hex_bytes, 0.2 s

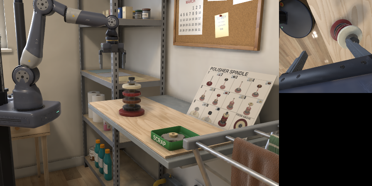R -140 168 1478, -1 100 0, 92 1 38, 110. Base. Camera 1277, 0 21 98, 100 0 0

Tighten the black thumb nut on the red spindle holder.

done
